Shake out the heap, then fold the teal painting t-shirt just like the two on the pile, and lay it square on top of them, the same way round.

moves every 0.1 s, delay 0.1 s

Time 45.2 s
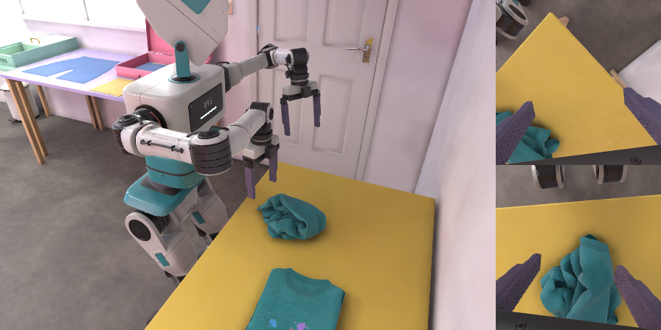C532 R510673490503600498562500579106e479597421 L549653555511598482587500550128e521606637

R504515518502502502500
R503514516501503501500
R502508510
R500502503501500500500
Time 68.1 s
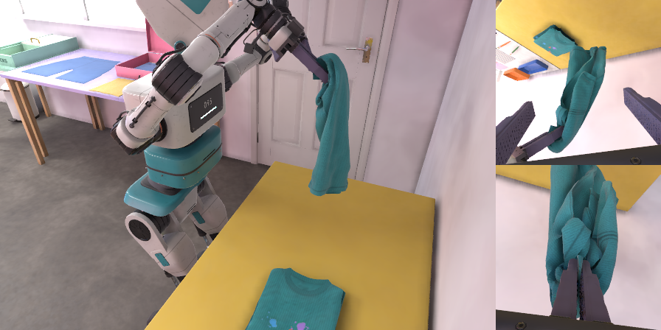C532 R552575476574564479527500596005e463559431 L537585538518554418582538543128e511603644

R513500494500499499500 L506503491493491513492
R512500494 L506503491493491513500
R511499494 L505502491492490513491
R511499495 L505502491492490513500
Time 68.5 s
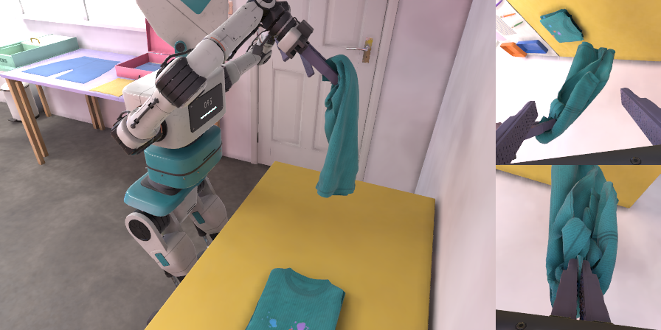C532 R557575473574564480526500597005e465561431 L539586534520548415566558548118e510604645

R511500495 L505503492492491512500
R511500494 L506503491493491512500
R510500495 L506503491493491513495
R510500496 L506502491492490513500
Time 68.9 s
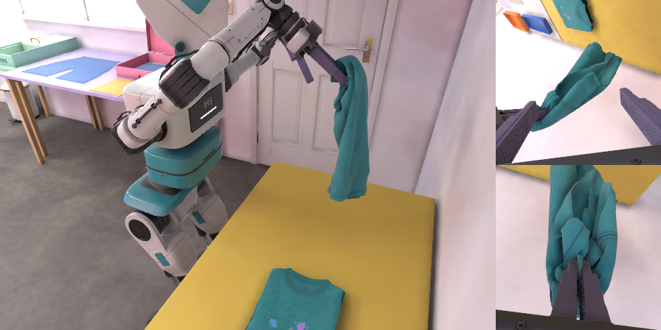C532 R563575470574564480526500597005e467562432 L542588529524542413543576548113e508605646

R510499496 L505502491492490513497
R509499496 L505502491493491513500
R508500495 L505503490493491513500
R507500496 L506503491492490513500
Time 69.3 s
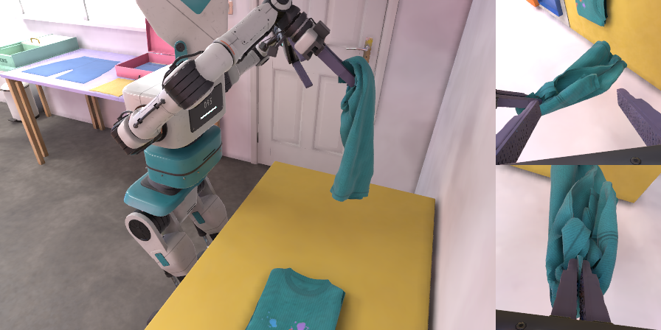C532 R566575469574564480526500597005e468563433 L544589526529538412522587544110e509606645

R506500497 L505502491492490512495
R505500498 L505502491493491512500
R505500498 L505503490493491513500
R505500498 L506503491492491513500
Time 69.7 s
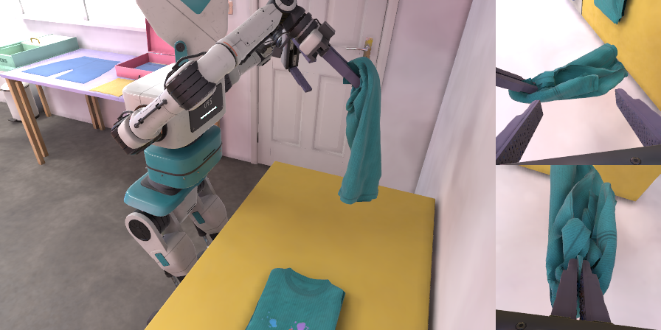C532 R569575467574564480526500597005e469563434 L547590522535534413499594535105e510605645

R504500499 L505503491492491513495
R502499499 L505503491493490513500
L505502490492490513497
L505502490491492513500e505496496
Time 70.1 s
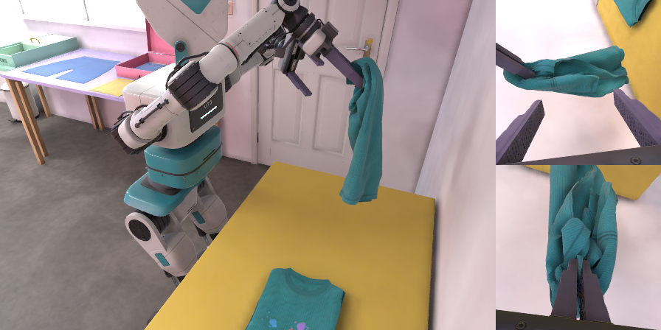C532 R571575467574564480526500597005e470564434 L549591518542531414476594522097e513605642

L504503490490494513500
L504501491489495512500
L504502490489495512495
L504502489489495513500
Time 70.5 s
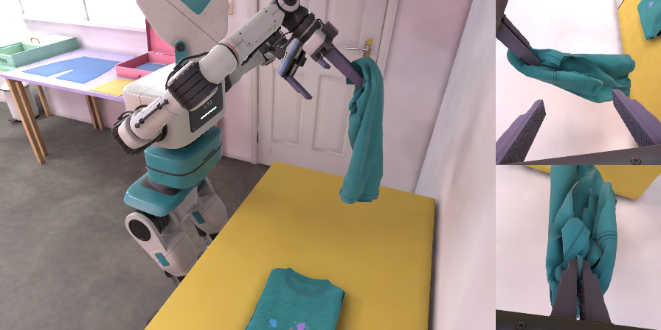C532 R571575467574564480526500597005e470564434 L552592513544525414456590504092e516604641

L504502489489495513497
L504502490489494512500
L504502490489495512500
L504502490489495513500
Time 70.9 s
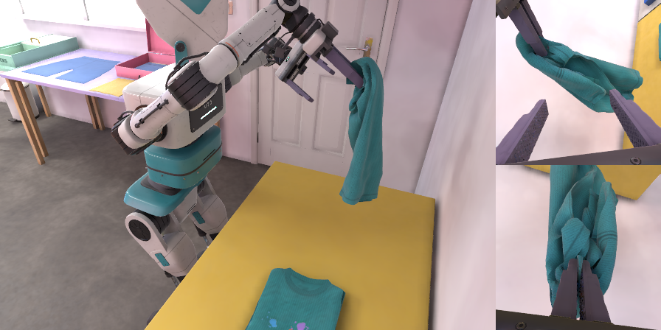C532 R570575467574564480526500597005e470564434 L553593508547519414441579485089e519604638

L504502490490494513495
L503502489490494512500
L504502489489495512497
L504502489489495513500e511501489
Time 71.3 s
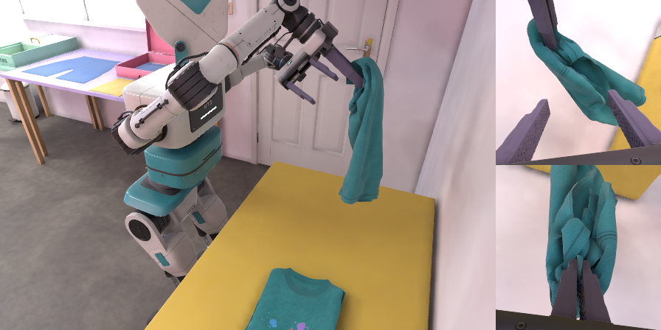C532 R570575467574564480526500597005e470564434 L555594504551515415429563468081e524605633

L504502490489495513497
L504502489489494512500
L504502489489494512500
L503502489489495513500
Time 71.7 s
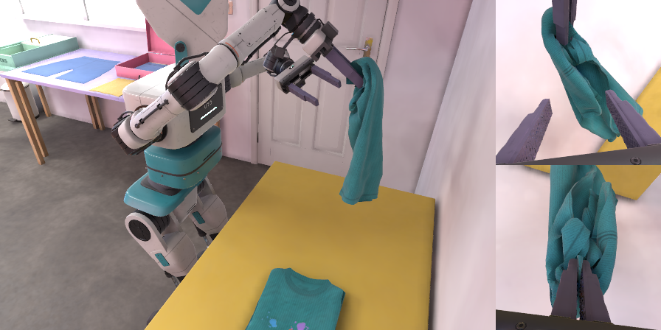C532 R570575467574564480526500597005e470564434 L557595499556511418422542453078e529606627

L504503489489495513495
L504502489489494512500
L504502489489494512497
L503502489489495512500e511505479
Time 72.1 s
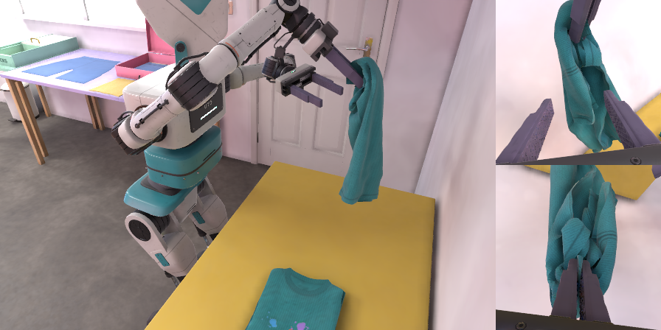C532 R570575467574564480526500597005e470564434 L559596494561508421421518441070e535610619

L503503490490495512500
L502501494494497507500
hold
hold
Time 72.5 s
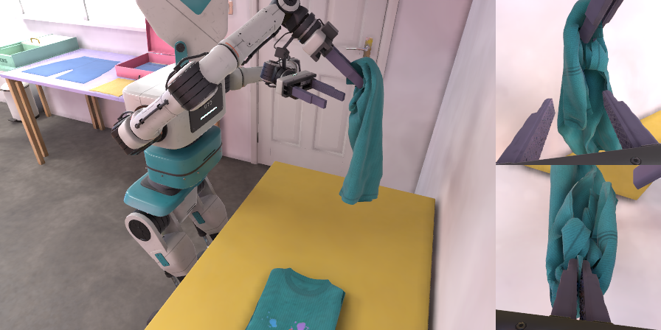C532 R571575467574564480526500597005e470564434 L560596490564507423423500436070e540612611

hold
hold
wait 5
L510502489
L519503478500500500497
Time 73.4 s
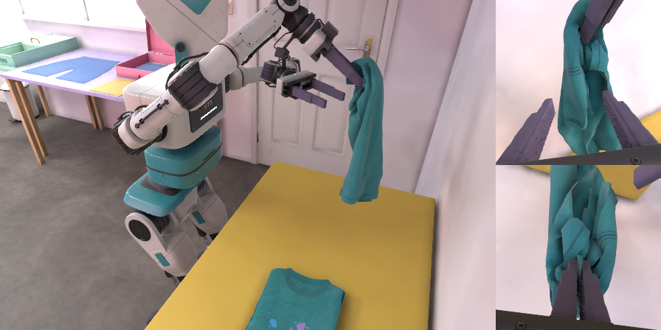C532 R570575467574564480526500597005e470564434 L560596490564507423423500436070e540612611

L521504475
L519503478
L516503482e504500484
L514502484500500500497
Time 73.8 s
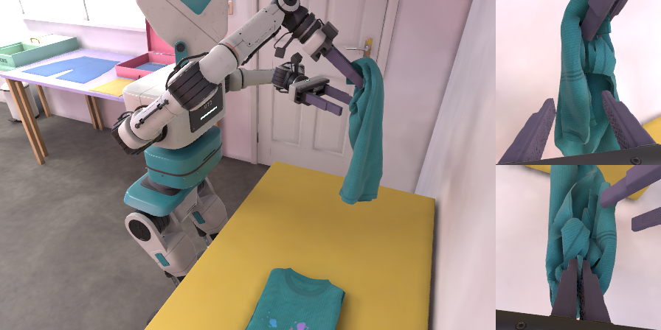C532 R570575467574564480526500597005e470564434 L570598480564507423423500436067e543614602

L511501487
L509503490
L506501493
L504500496
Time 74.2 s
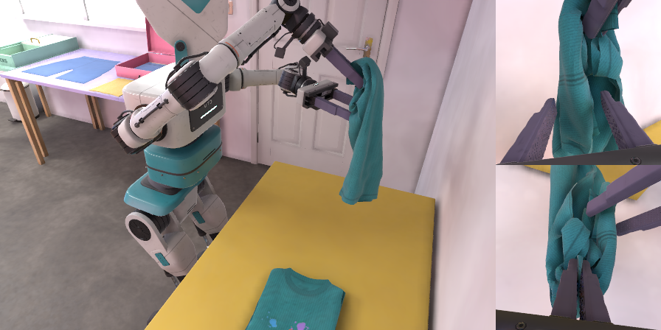C532 R571575467574564480526500597005e470563434 L574599474564507423423500436064e544614598

hold
L500500500500500500497
L500500500500500500486
hold
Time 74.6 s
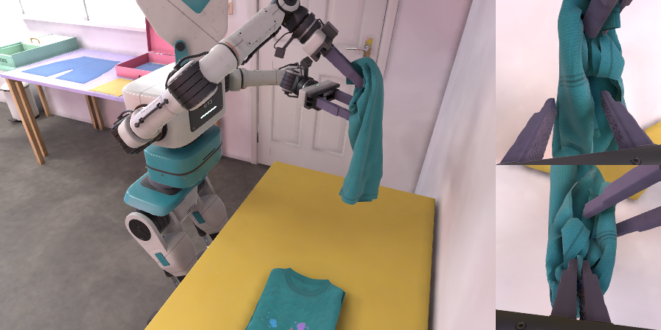C532 R571575467574564480526500597005e470563434 L575599474564507423423500436064e544615597

hold
hold
L500500500500500500487
hold
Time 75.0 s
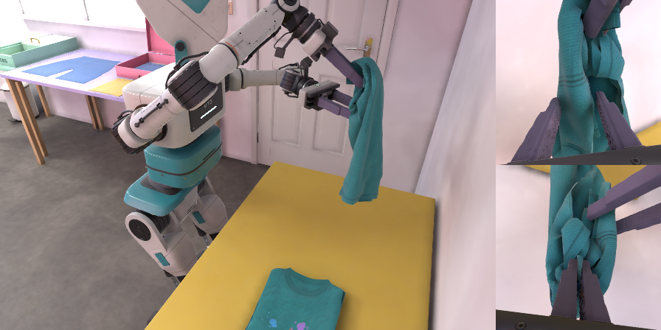C532 R570575467574564480526500597005e470563434 L575599474564507423423500436040e544615597

L500500500500500500490
L499500500500500500490
L499500500500500500497
L500500500
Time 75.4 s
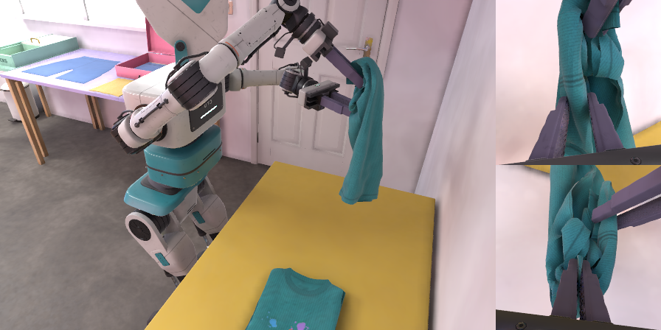C532 R571575467574564480526500597005e470563434 L575599474564507423423500436024e544615597

L500500500500500500490
L500500500500500500490
L500500500500500500497
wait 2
L500500500500500500496
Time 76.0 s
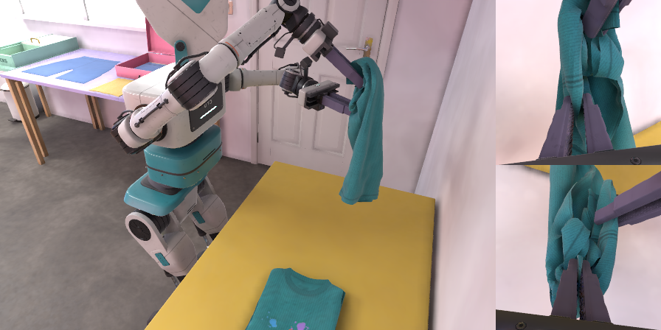C532 R570575467574564480526500597005e470563434 L575599474564507423423500436014e544615597

L500500500500500500494
hold
L500500500500500500508
hold
hold
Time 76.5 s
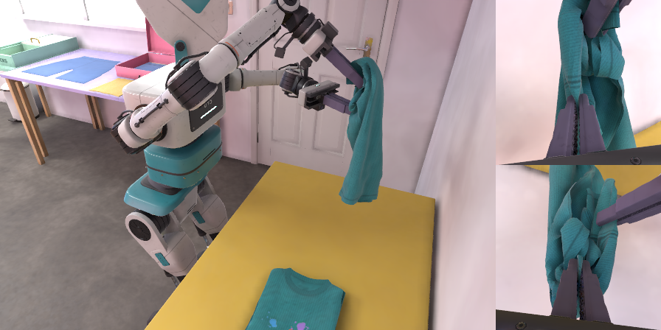C532 R570575467574564480526500597005e470563434 L575599474564507423423500436004e544615597

hold
hold
hold
L500500500500500500494
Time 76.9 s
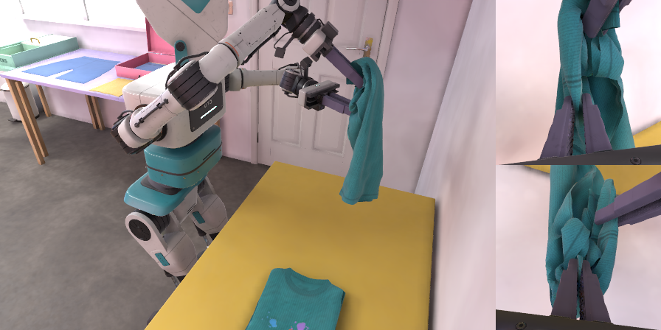C532 R570575467574564480526500597005e470563434 L575599474564507423423500436012e544615597

L500500500500500500494
L500500500500500500494
hold
hold
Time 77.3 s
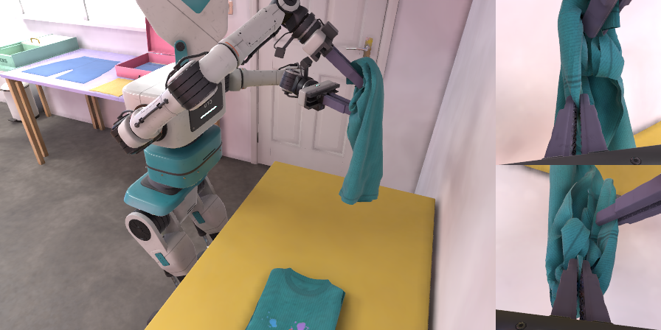C532 R570575467574564480526500597005e470563434 L575599474564507423423500436004e544615597

hold
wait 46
R499502497500499500500 L501497503505500495500
R497504494500498500500 L503493505510500490500
R496504492500498499500 L503492505512501488500
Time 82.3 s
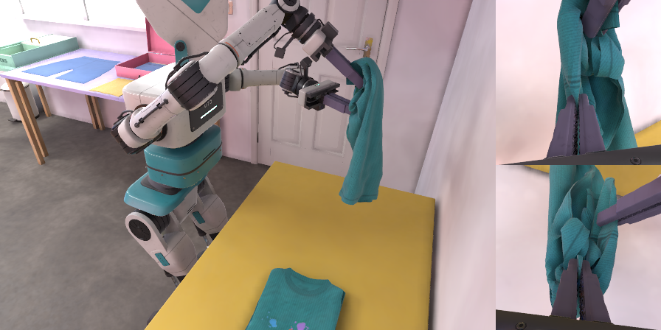C532 R570576466574564480526500597005e470564433 L575598474564508424423504436004e544614597

R496503492500498499500 L502493505512501488500e498482508
R497504493500498499500 L503492505512501488500
R497504493500498499500 L503492505512500488500
R496503493499498500500 L502492505512500489500
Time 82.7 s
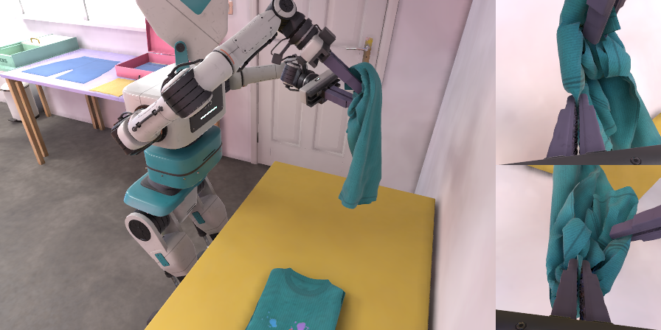C532 R569578463576563482523500597005e467566428 L576595476565510424426530440004e544606600

R496503493499498500500 L502492504512501489500
R497503494500498499500 L502492504512501488500
R497503493500498499500 L502493503512501488500
R496503493500498499500 L502492503512500488500e497484502
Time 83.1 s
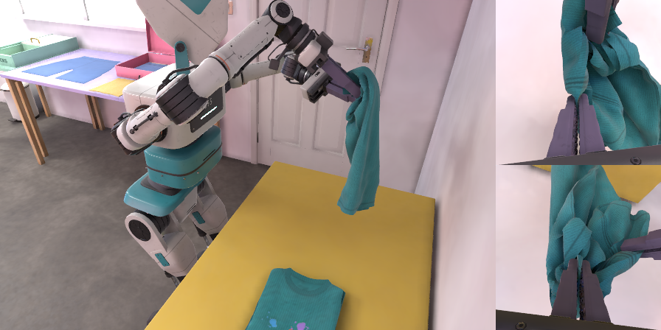C532 R567579460577562484520500598005e465568424 L577591478566512426433553449004e542600601

R496503493501498499510 L502492503512500489500e496482501
R496502494504500498509 L501492502512501490500
R495502495507501498523 L501492501512501492500
R492501496508502497500 L500492502511501493500
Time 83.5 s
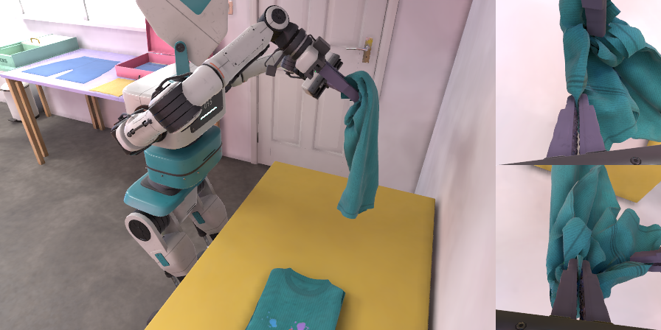C532 R565580456579561487519496598005e462571418 L578588479568515428444574463004e541591601

R490501496509503497537 L500492502511501492500
R489502497509503497500 L501491502511501492500
R489502498509502497515 L501491501511500492500
R488502498509502497500 L500491501511500492500
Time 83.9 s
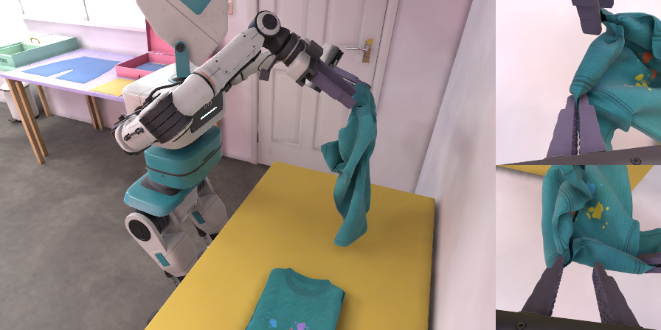C532 R562581455581559492522483596042e458573414 L579584480568519430452584476004e539587601

R488502498509502497514 L500491502511501493500
R489501499509502497500 L501491502511501493500
R490502499509503497500 L501491501511501492500e495485497
R490504498511504498500 L500492500510501493500e495486497
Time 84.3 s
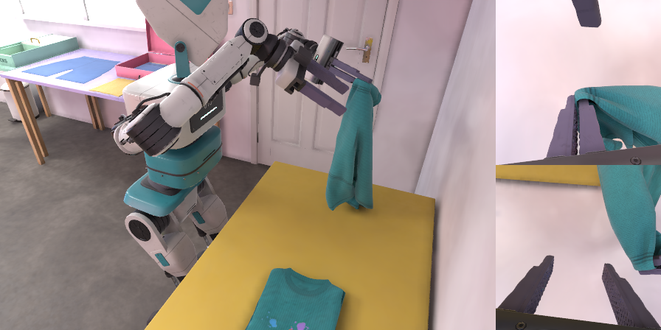C532 R557581454583555497524469592070e453577408 L579581481570523433462592492004e538582600

R490504498513505499500 L500492500509502493500e495489498
R490505499514505499500 L500492500510502493500e496491498
R490506499515505499500 L500491501510502493500e496490497
R490507498515505499500 L500491500509502494500
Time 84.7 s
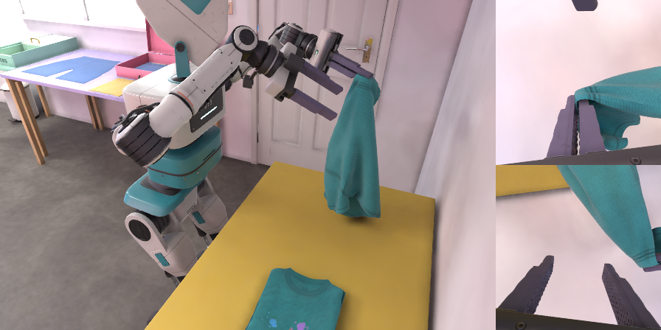C532 R552583453585553501529452582070e448580404 L579577481571526435472596507004e536576598

R490507499515505499500 L500490500509502493500
R490508499514505499500 L500491501510502493500
R490508498514505499500 L500491501510502493500
R490509498515505500500 L500491500509502493500
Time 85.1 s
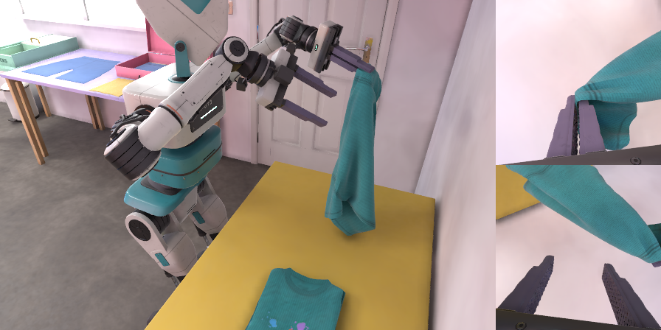C532 R548587453586551506534434567070e443585400 L579573481572528436482596523004e534572597

R490509498515505500500 L500491500509502494500
R490510499514505499500 L500491501510502494500
R491510499514505499500 L500491501510502493500
R491510499515505499500 L500491500509502493500
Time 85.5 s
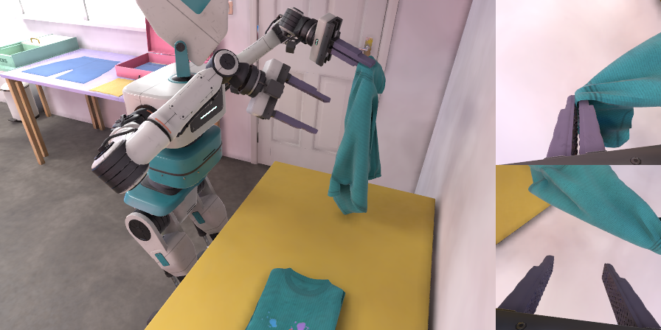C532 R543591452587548511538421547070e437591396 L579569481572531438493592537004e532569595

R492510499515505499500e483509495 L501492500509502493500
R492511499514505499500 L500492501510502493500
R492510499514505499500 L500492501510502493500
R493510499514505499500 L500492500509502493500
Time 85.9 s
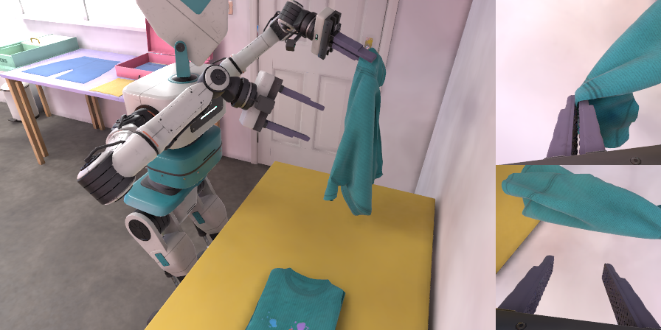C532 R539595451589544514540412525070e430595394 L579566481574532441504586551004e530566594

R495510499515506499500 L500492500509502493500
R495510500515505500500 L500493501510502494500
R495509501514505499500 L501494501510502494500
R496509500514505499500 L500494501509502493500
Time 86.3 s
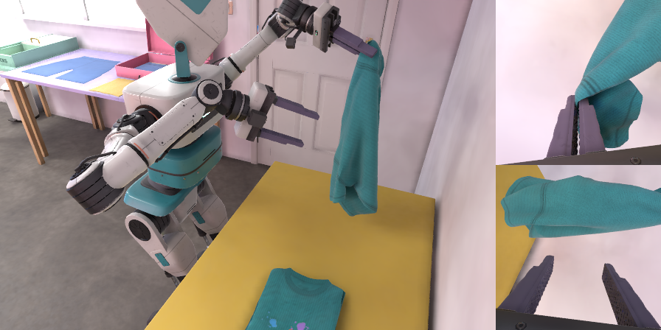C532 R537600451590540516540409501070e425600392 L579562482575534443514576563004e529563592

R498509501515505499500 L500495500509502493500
R498509501515505501500 L500495500509502494500e494493497
R498509501514504502500 L500496500508502495500
R498509501514503502500 L500495501507502495500
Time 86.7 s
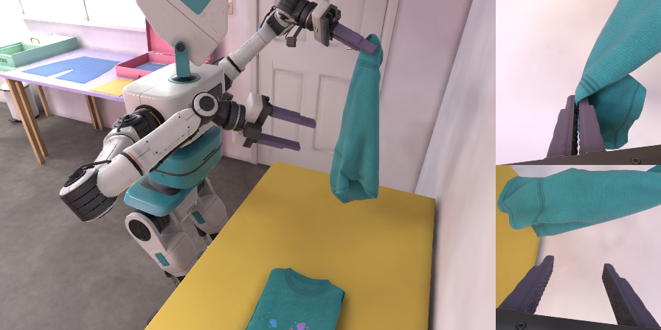C532 R535604451592536517539411477070e421604392 L579560482577534445523565573004e527560590

R499509501514503502500 L500496500507502496500
R499509501514504502500 L500496499507502496500
R499509501515504502500 L500496500507502495500
R498509501515503502500 L500496500507502495500
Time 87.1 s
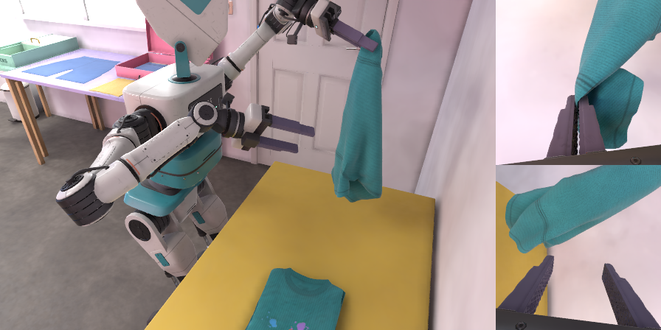C532 R535608452592535520540420456070e418607392 L579558482577535447529555579004e525559589

R498508502514503502500 L499496500507502496500
R499509502514503502500 L499496499508502496500
R499509501514504502500 L500496499508503495500
R499509500514504502500 L500497499507503495500
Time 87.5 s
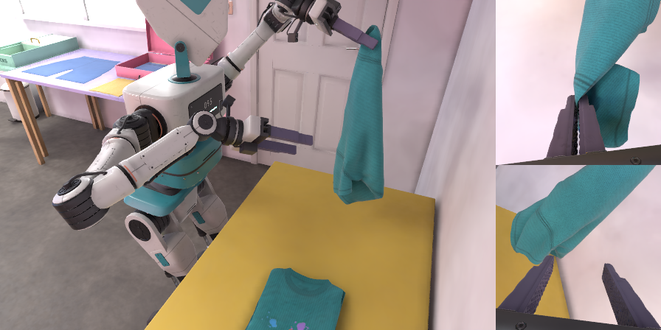C532 R534612452592533523540433437070e416609392 L579556482578536448535543583004e524557587

R499509501514503502500 L500496500507502496500
R499509502515503502500e494502500 L499496500507502496500
R499508501515504502500e495502501 L499497499507502495500
R499508501514503502500e495503501 L499498499508502495500
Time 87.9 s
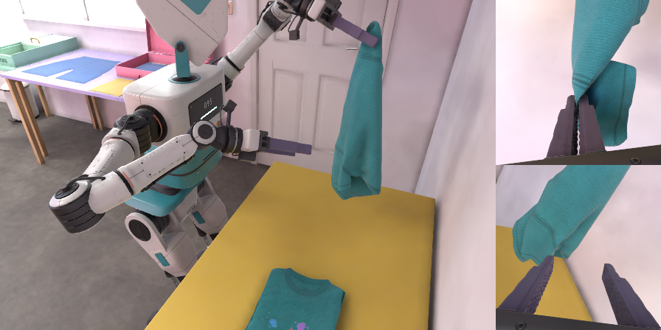C532 R534616453592531525538450422070e413611392 L579555481578537449541531586004e523556586

R500509500514503503500 L500497499508502496500
R500509500515504502500 L499497499507502496500
R499509500515504502500 L499498499507502495500
R499509501514503502500 L500498499507503495500
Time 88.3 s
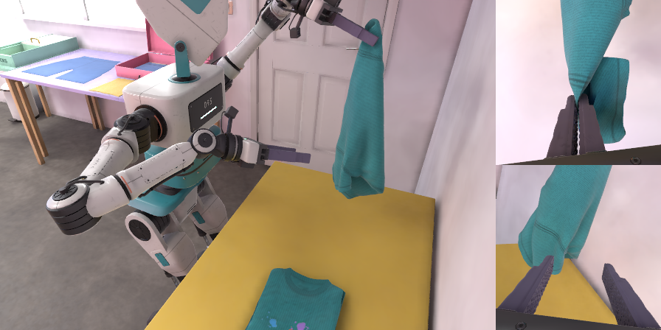C532 R534619453592528527535471411070e411613392 L579554481579537451545518587004e522555584

R500508501514503502500 L500498499507503496500
R500508501514503502500 L500499499507502496500
R500508500513503502500 L499499499507502496500
R500505499508502501500 L499499499504501497500
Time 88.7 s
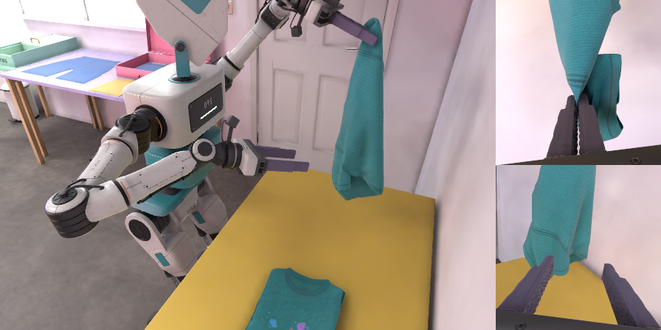C532 R534623453593525528531492405070e410615392 L579553480579537452550505587004e522554583

hold
R500500500
hold
hold
